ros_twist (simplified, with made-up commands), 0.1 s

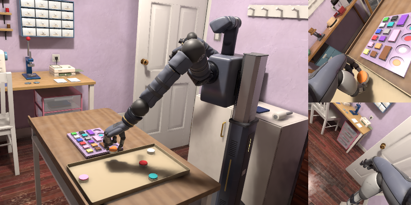R 540 -184 313, 0 0 -100, 100 0 0, 96, tips 15 -12 123, 21 106 124, 4 106 125, -13 107 122, -28 104 102. L 151 713 65, 0 0 -100, -66 -75 0, 20, tips 15 -22 124, 15 -70 125, 6 -44 66, -9 -41 58, -21 -40 53. Camera -648 1389 616, 63 -72 -30, -73 -67 8

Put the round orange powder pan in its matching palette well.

right_twist: {linear: {x: 0.000, y: 0.000, z: 0.000}, angular: {x: 0.00, y: 0.00, z: 0.00}}
right_gripper: {position: 0.096}
right_thumb: {thumb_x: 0.000, thumb_y: 0.000, thumb_z: 0.000}
right_index: {index_x: 0.000, index_y: 0.000, index_z: 0.000}
right_middle: {middle_x: 0.000, middle_y: 0.000, middle_z: 0.000}
right_ring: {ring_x: 0.000, ring_y: 0.000, ring_z: 0.000}
right_little: {little_x: 0.000, little_y: 0.000, little_z: 0.000}
left_twist: {linear: {x: 0.146, y: -0.136, z: 0.014}, angular: {x: 0.00, y: 0.00, z: 0.00}}
left_gripper: {position: 0.005}
left_thumb: {thumb_x: 0.000, thumb_y: 0.000, thumb_z: 0.000}
left_index: {index_x: 0.000, index_y: 0.000, index_z: 0.000}
left_middle: {middle_x: 0.000, middle_y: 0.000, middle_z: 0.000}
left_ring: {ring_x: -0.010, ring_y: -0.007, ring_z: -0.004}
left_little: {little_x: 0.000, little_y: 0.000, little_z: 0.000}
